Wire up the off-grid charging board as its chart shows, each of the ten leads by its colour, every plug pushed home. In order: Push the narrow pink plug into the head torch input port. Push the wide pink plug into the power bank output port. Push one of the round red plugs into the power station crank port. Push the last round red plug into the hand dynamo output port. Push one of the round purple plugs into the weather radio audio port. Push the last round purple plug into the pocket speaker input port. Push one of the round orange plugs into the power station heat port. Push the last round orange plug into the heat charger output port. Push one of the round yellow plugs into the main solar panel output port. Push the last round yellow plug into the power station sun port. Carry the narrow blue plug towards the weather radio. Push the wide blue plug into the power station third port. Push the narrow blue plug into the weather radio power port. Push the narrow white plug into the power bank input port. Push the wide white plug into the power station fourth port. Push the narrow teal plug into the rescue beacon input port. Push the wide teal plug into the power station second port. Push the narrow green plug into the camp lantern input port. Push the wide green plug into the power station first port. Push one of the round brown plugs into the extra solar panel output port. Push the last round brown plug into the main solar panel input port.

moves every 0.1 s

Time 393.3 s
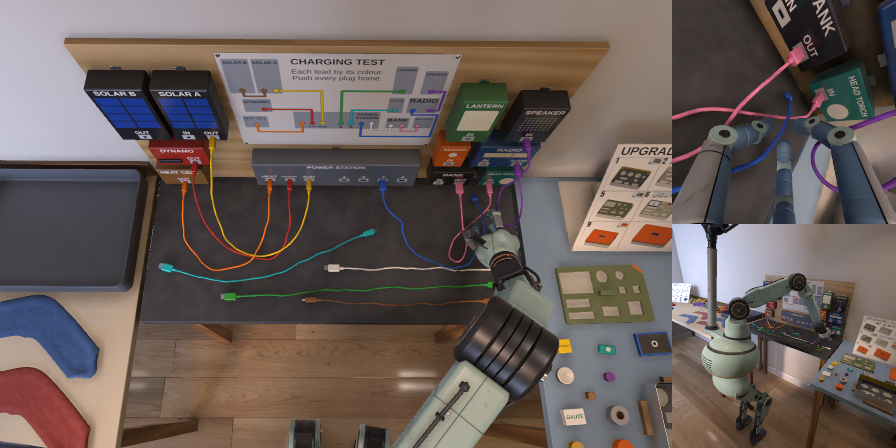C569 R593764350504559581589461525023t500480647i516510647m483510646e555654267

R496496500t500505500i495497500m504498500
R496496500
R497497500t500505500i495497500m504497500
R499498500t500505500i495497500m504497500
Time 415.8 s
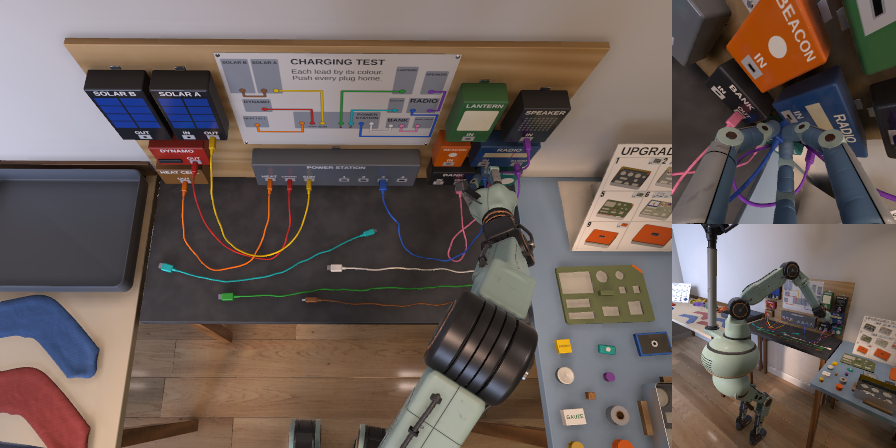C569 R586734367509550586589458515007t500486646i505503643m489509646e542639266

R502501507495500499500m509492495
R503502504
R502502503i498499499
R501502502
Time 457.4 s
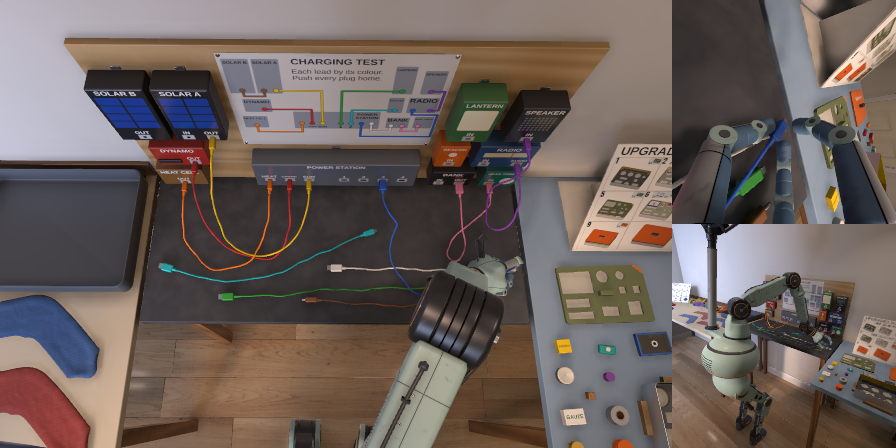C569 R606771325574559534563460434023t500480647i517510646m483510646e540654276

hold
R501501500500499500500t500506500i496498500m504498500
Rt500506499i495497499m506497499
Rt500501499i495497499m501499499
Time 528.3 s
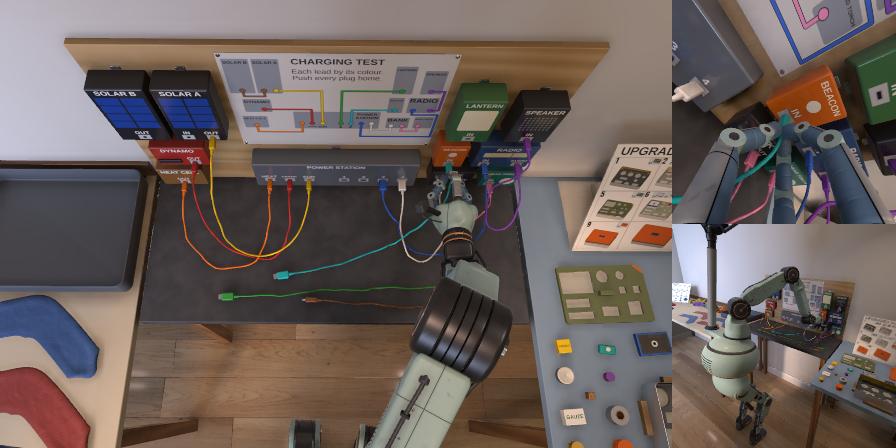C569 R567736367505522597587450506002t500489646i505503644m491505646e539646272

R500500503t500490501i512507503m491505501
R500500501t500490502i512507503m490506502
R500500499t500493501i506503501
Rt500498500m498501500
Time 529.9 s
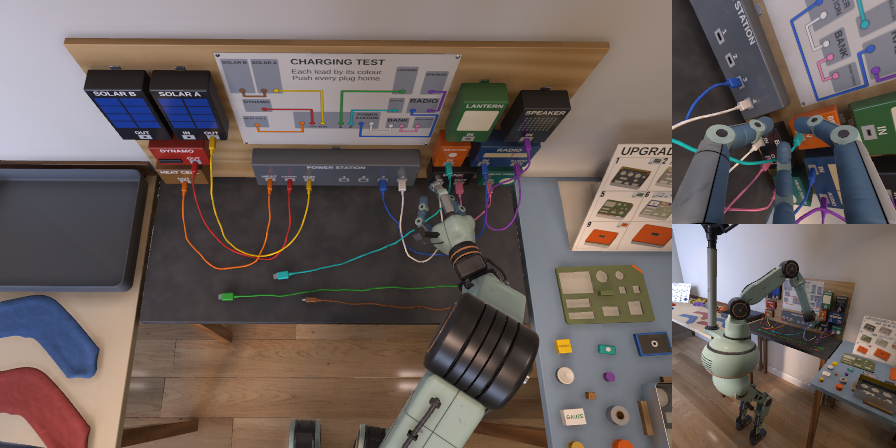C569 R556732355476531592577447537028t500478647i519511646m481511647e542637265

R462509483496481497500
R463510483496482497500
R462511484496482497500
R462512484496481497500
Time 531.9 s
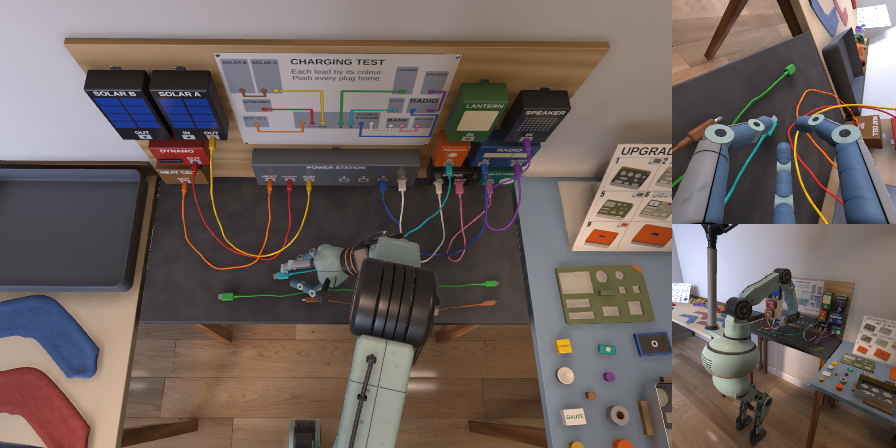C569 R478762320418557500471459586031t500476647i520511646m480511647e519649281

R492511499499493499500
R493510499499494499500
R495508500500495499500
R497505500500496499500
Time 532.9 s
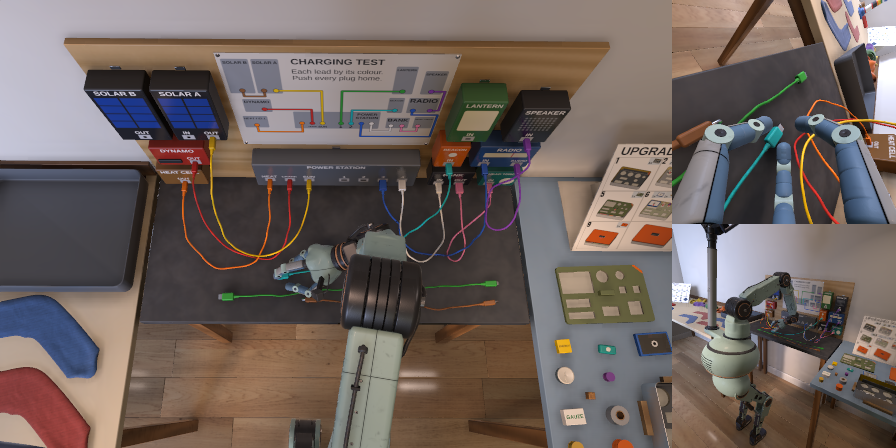C569 R474767319420559489460461583031t500476647i520511646m480511647e516655284

R498505505500498500500
R497510510
R497512509499499500500
R498510505500499500500
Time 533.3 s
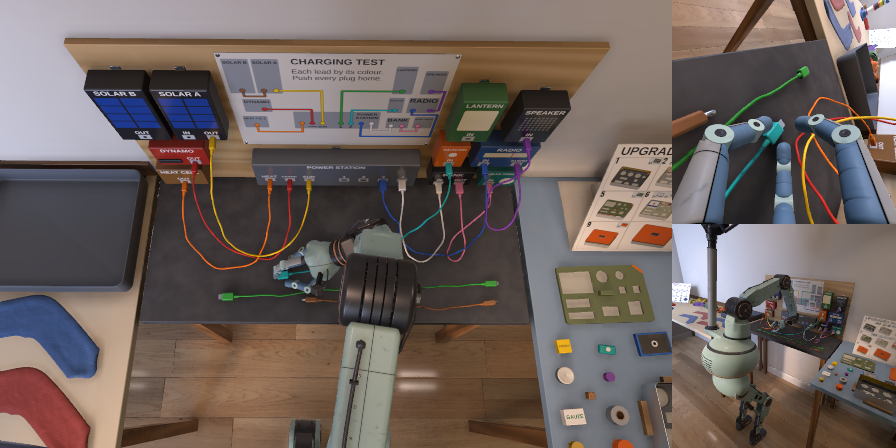C569 R473771322420559486458461582031t500476647i520511646m480511647e515659286

R498508502
R499507500t500507500i495497500m505497500
R500506500t500504499i498499499m502499499
Rt500505498i494497498m507496498
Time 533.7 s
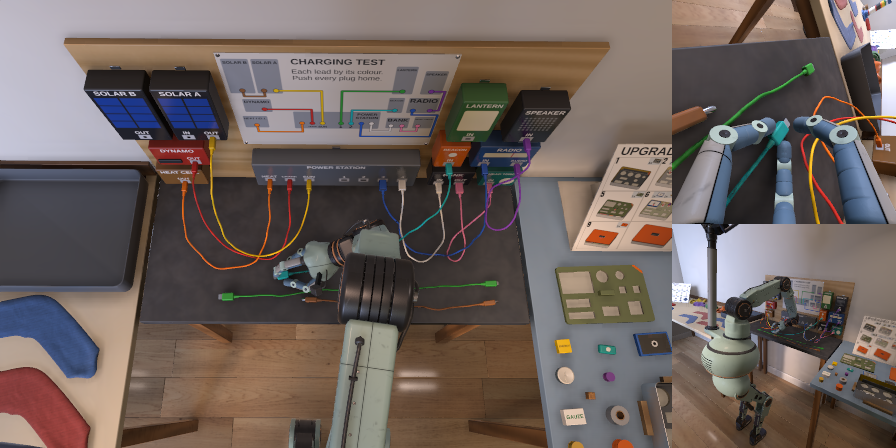C569 R473774323420559486457461581023t500482646i518510646m483511646e515662287

R500503500t500507497i490494496m510494496
Rt500508497i489494495m511493495
Rt500505498i493496497m508494496
Rt500505498i496498498m507492496
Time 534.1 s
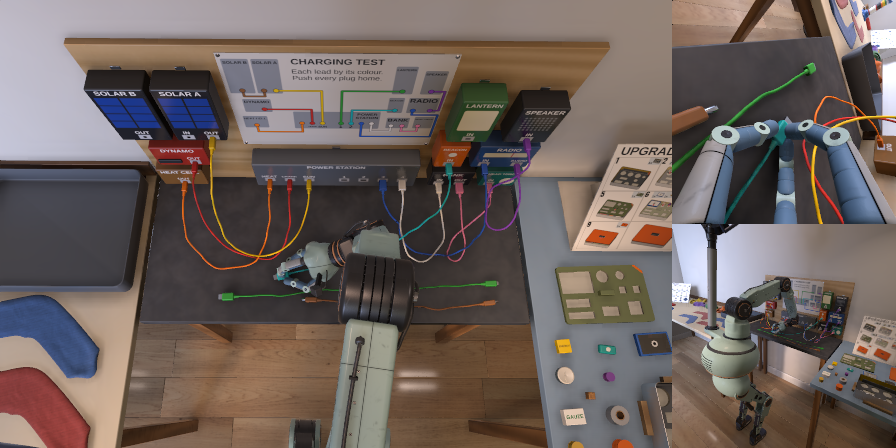C569 R473774322420559486457461581011t500484645i508504642m488511645e515662287

Rm506491496
hold
hold
R500490501i501501500m505491496
R501480501500502500500
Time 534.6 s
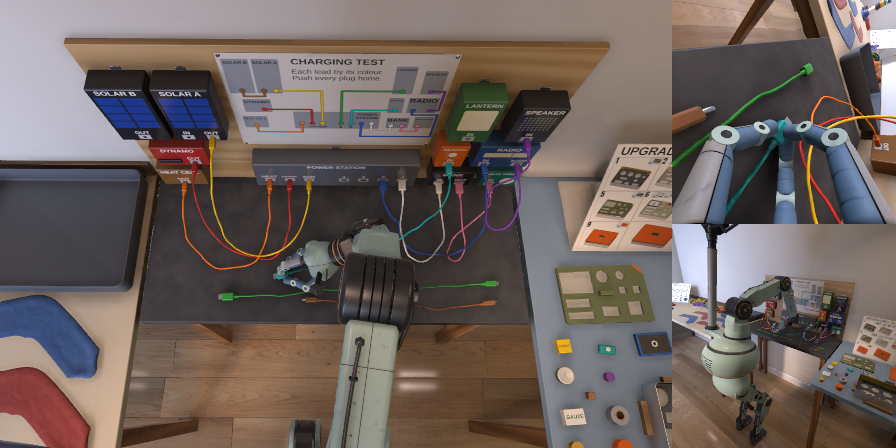C569 R473771323420559487458461582011t500484645i507504641m487510645e515661287

R505478499500506500500t500502499i505503502m501493498
R510482498500511500500t501500500i506504504m498495500
R513486498500515500500t500501500
R515489499500517500500
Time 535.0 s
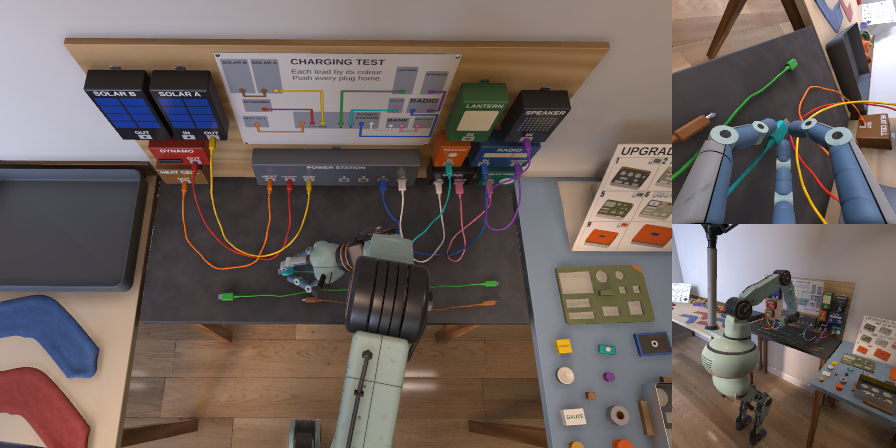C569 R477764322419559501473461588018t500482646i512508645m484508646e517651282

R515490498500518500500i501500500m502498498
R515490498500518500500
R515490498500518500500
R515491499500518500500
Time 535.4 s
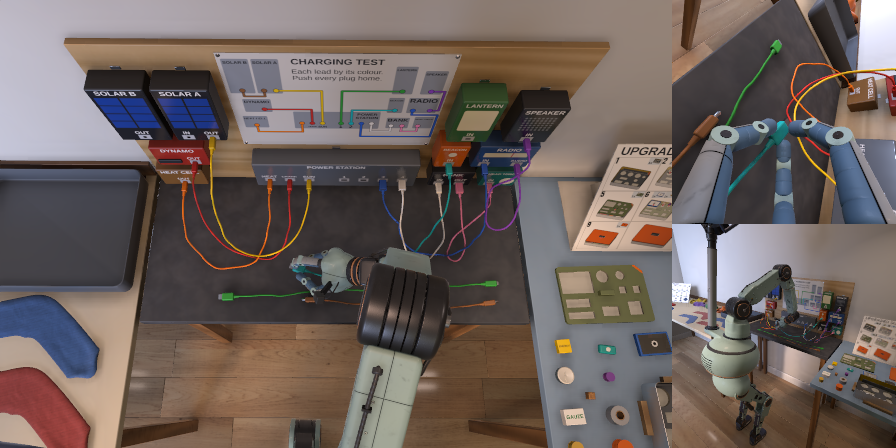C569 R484760322423559524498461592018t500482646i513507645m484509645e521643277

R517491501500518500500
R517492502500518500500
R518493504500519500500
R519494505500518500500
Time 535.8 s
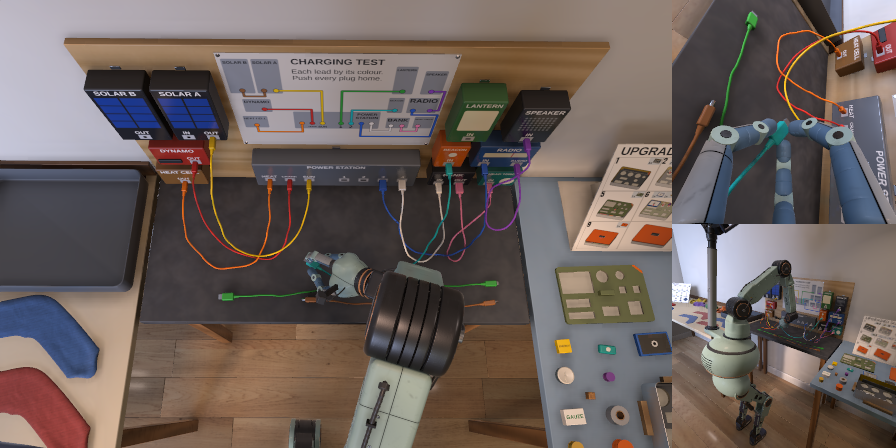C569 R492756324432559544524461589018t500482646i513507645m484509645e523637273

R520494506500518500500
R520494507500519500500
R520495507500519500500
R519495507500518500500
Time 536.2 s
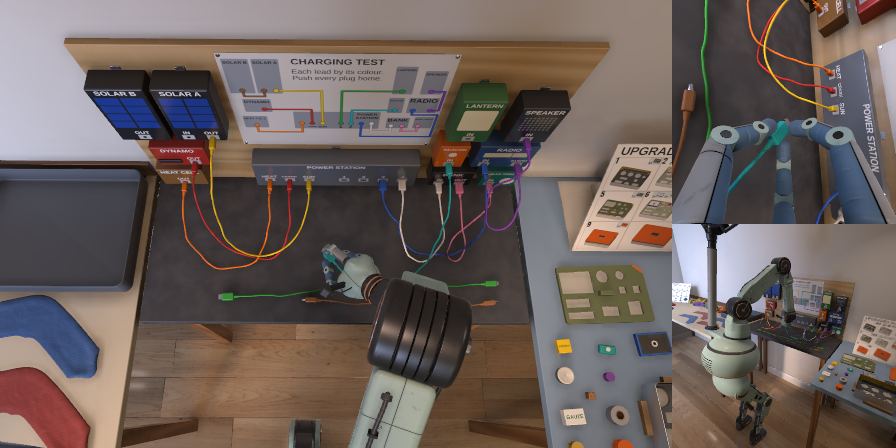C569 R501754328447559561547461579018t500482646i513507645m484509645e524633270

R519495507500518500500
R519495507500518500500
R520495508500519499500t500503499m503498500
R519494510501519499500t500504499i499499500
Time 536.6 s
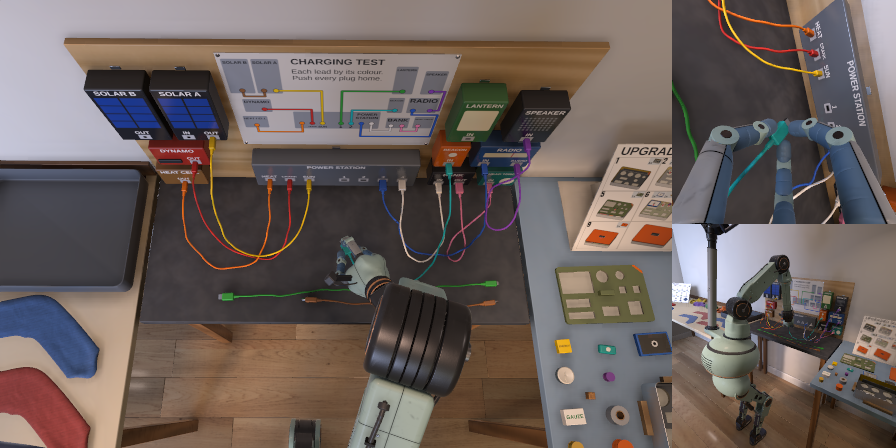C569 R509752331463559572565461566018t500482646i513507645m484509646e523630267

R517496516501518500500t500504498i498499499m505497498
R515498524501518500500t500504498i497499499m506495497
R511500536501518500500t500505498i497498499
R507502545501517500500t500505498i497498499m506494497
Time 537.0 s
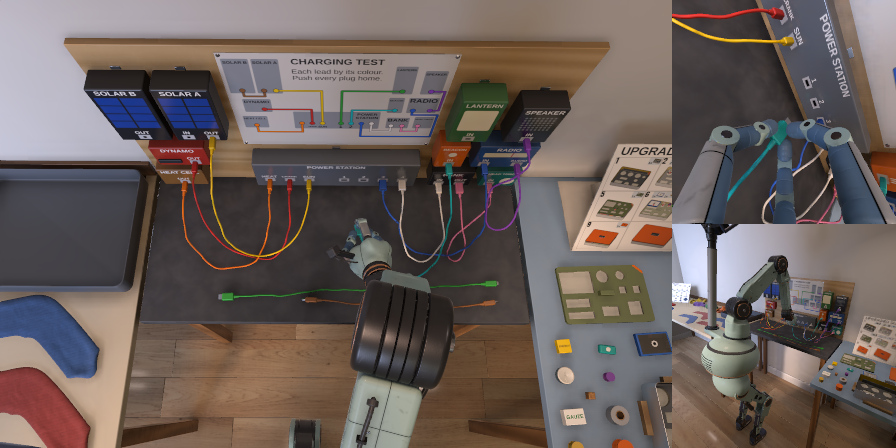C569 R517751344486558580581460543014t500484646i510506644m486510646e518631269

R505504547502515499500
R503504544502513499500t500505498
R501503534501508500500
R500504526501504500500
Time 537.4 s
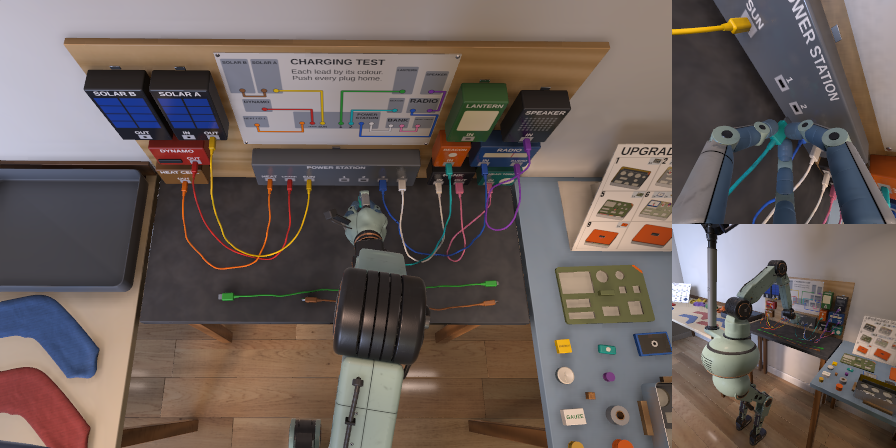C569 R519753361499556583587459529013t500484646i508505643m486510646e513637275

R500504522
R500505520500501500500m504494497
R500503511t500503499i503502501m502495499
R500501503t500502499i504502502m501495499
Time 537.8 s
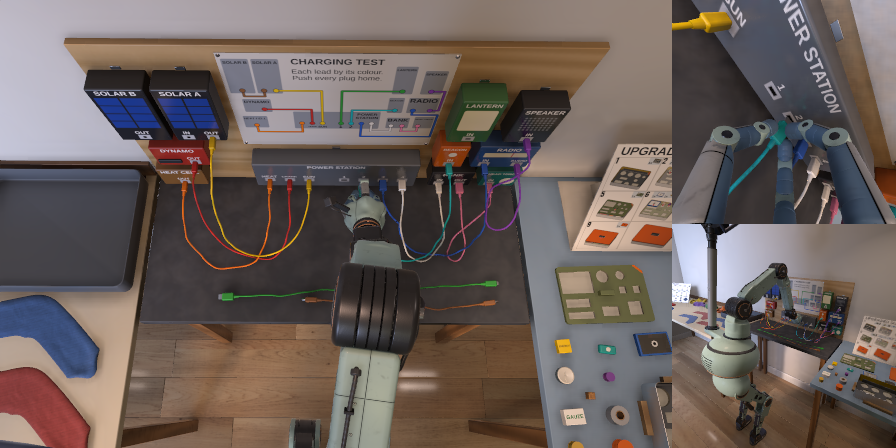C569 R519755368500556583587459528014t500483646i510505643m485510646e513641278

hold
hold
Rm502497499
R499500501t500505498i498499499m504496498
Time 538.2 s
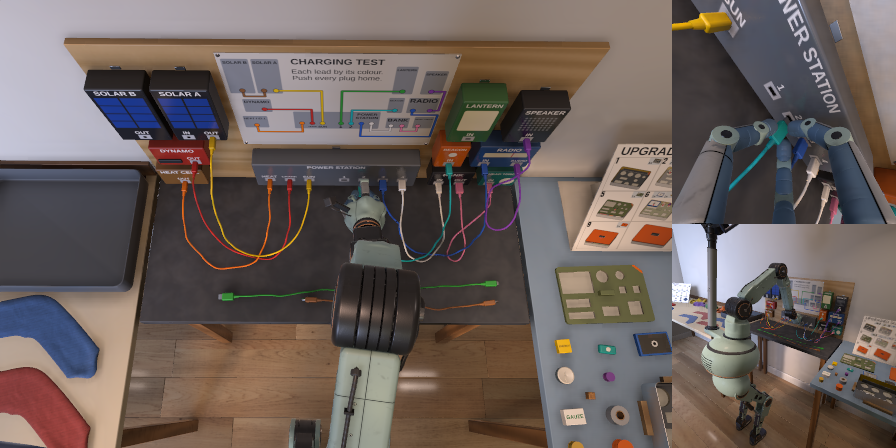C569 R519754368500556583587459528017t500483646i512507645m485509647e513641278

R500500503498500499500t500506498i496498498m507494497
R500500505496500498500t500507497m507494496
R501500505496500498500i496498498m508493496
R502502504i498499499m507493496
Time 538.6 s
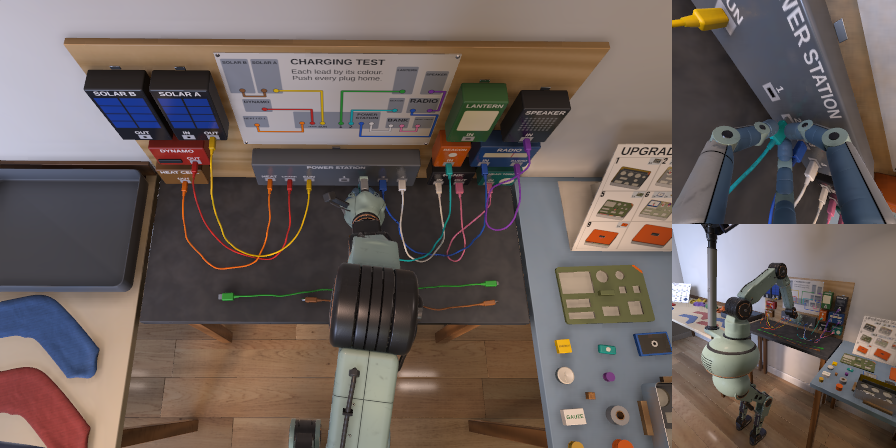C569 R519755370501560580586459530012t500484646i508504643m486510646e512641278

R502503503
R502503503
R501501504t500507497i499499499m507492495
R500500505t500509497i497498499m509491495
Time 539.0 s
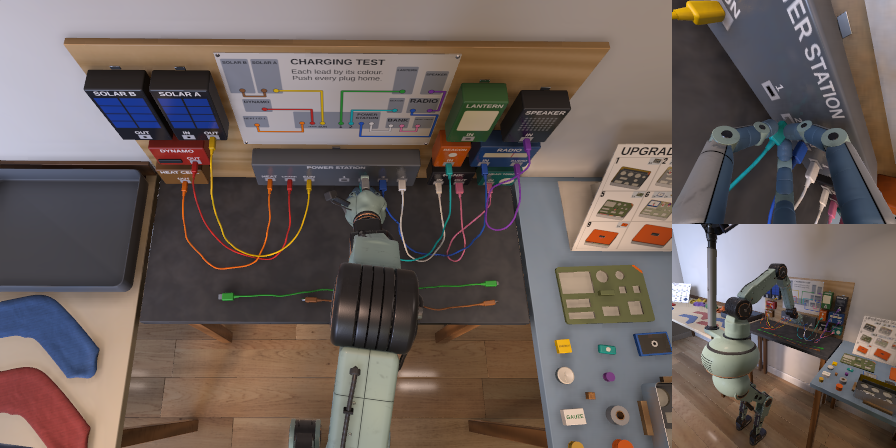C569 R520756370501560580586459530011t500484646i507504642m486509646e512642278

R500500506t500510496i495497498m511490494
R500500507t500512495i494497497m512490493
Rt500514493i494497496m514488491
Rt500515492i495497496m515487490
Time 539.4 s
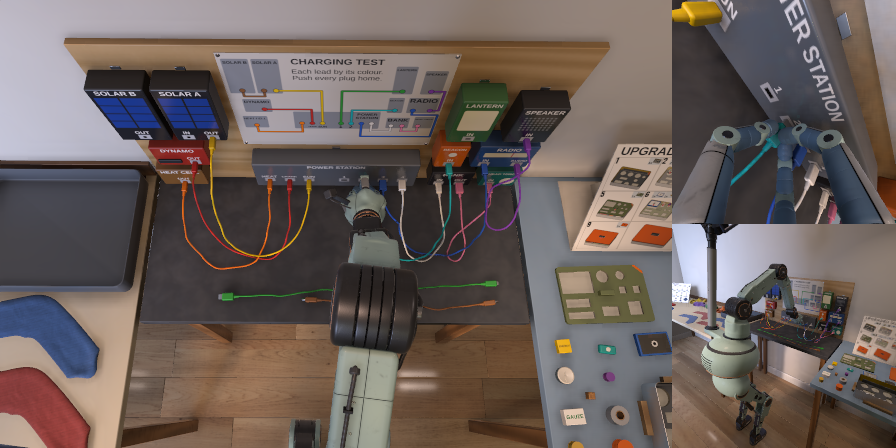C569 R519756371501560580586459530006t500484646i501500639m487509645e512642278

hold
hold
R501499508499496500500t500517491i496498498m517484488
R502499511497494500500t500518490i496498497m518484487
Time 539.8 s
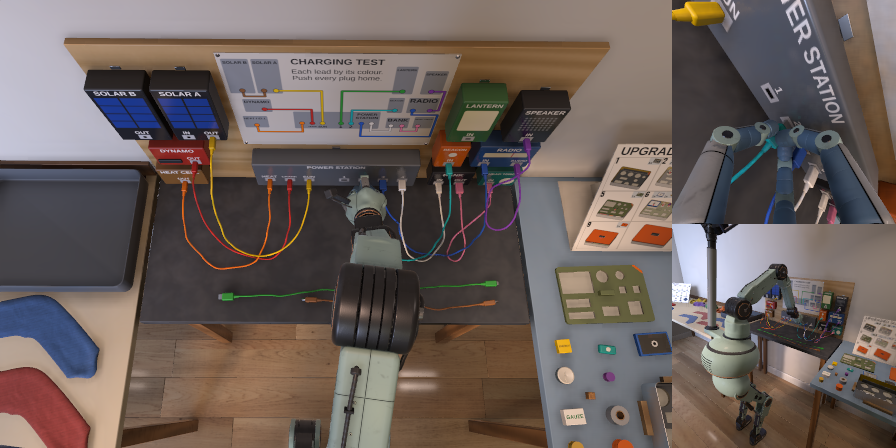C569 R520756371498562578585459534007t500484646i498499637m487508645e513642278

R500499511499502500500m519484487
R498499511501510500500t500518491m522487486
R498502507502504500500
R501501505503494500500
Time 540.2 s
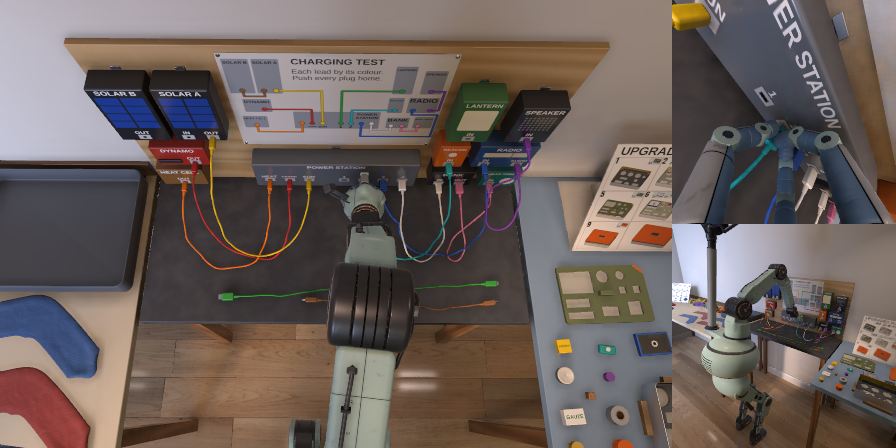C569 R520755373502562578586459530007t500485645i497499635m488510645e511643279

R502500506500496500500m520484485
R499499507496503500500
R498499506498503500500m515482488
R499501505502499500500m516484488
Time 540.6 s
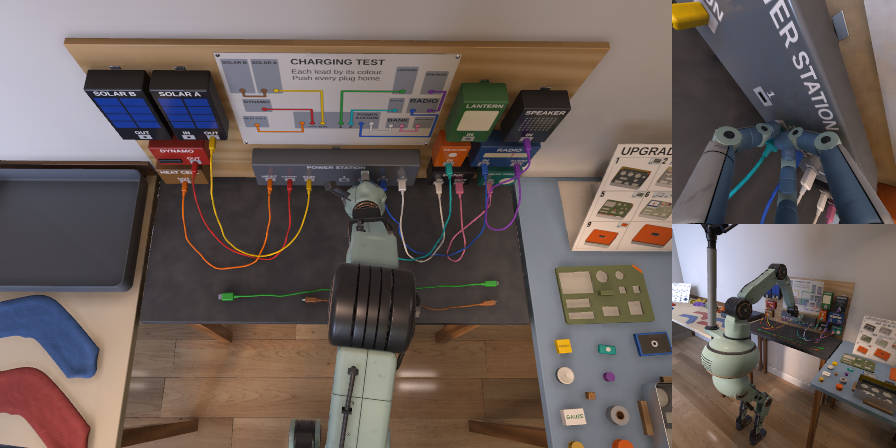C569 R520755374502564577586460531005t500486645i496499635m492512644e512642278

hold
hold
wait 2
R499500504t500513493i501499501m515487489
R499500503t500505497i510504506m506493495
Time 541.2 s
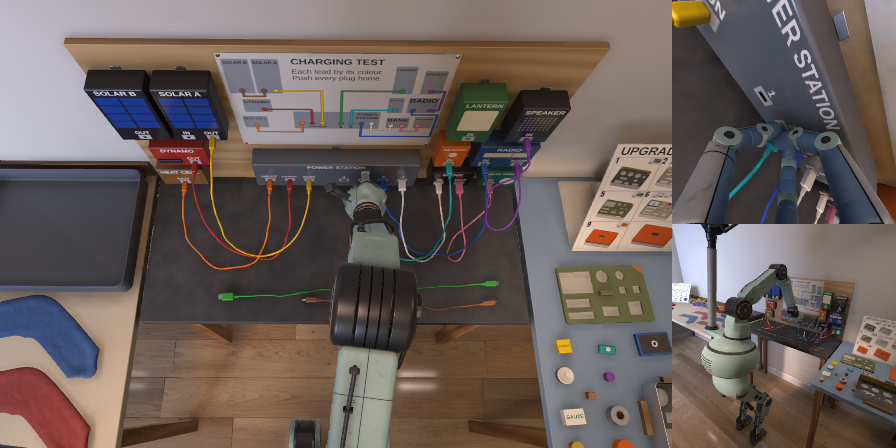C569 R520755374501563577586460531005t500487645i496499635m492512644e512642279

R499501502t500495501i519510511m495499501
R499501501t500491502i521511510m490501502
R500501500t500491502i517509507m488501503
R500500501i518510506m488501503
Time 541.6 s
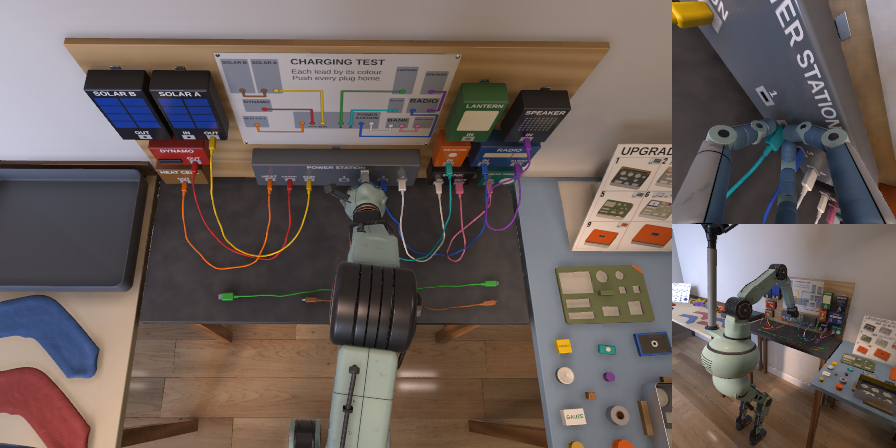C569 R520756373501563578586460531016t500479646i507504642m487513645e512642279

R500499502t500498500i519510506m489499502
Ri519510506m492497501
R500497503t500501500i520511506m499498500
R500496503i521512506m503499499
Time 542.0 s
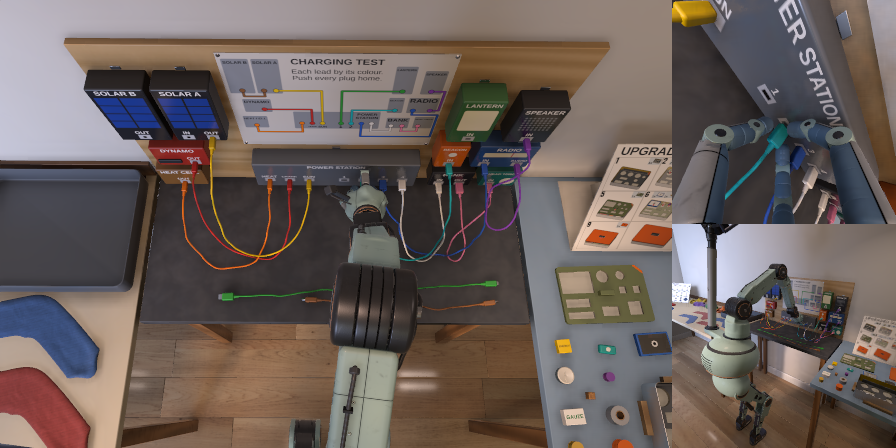C569 R520756372501563578586460531025t500477646i511506643m477511647e512642278

R499495500501500501500i521512505
R499495497502500501500i521512505
R499495495502500501500i519511504
R499496494502500501500i516509504m502499500
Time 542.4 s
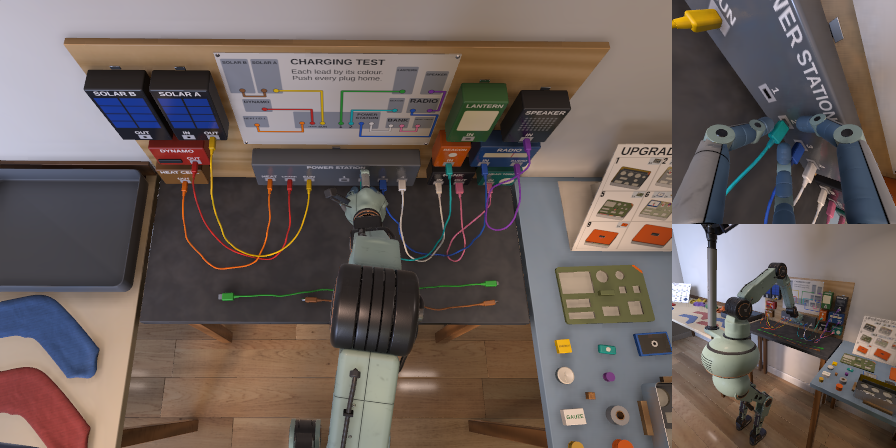C569 R519754370501561579587460530032t500478646i523513647m480512646e512640277

R499497494i512507503m501499500
R499498495501500500500i507504502
R499498497501500500500i503501501
R499499497501500501500i498499500
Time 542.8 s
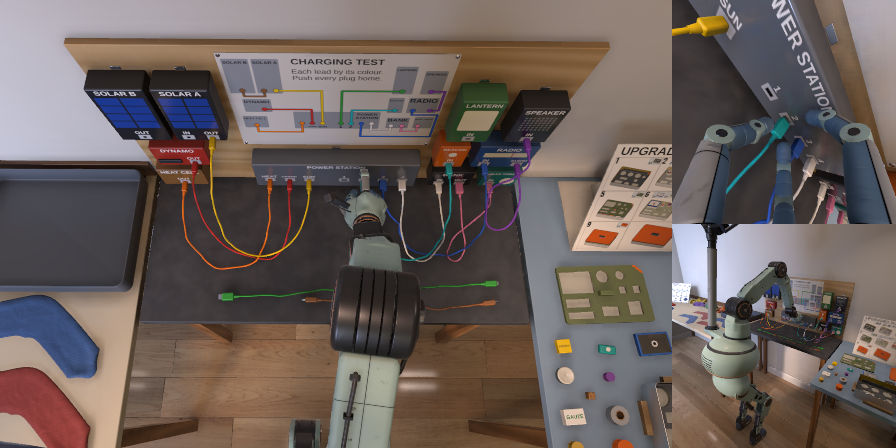C569 R519753368500559581587460529038t500478646i533519650m481511646e512639276

Ri490494498
R500499499i488493497
Ri490494497
hold
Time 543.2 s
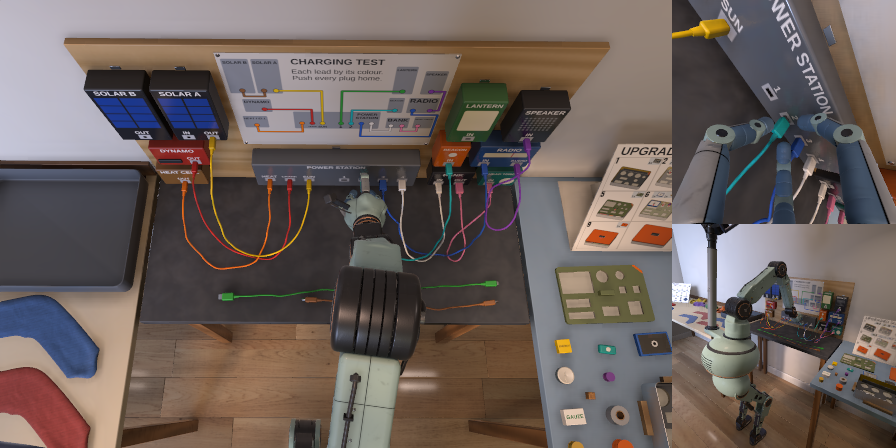C569 R519752367500559581587460529030t500478647i522512647m481511646e512639276

hold
R502504500
R504508501i499500500
R505510501
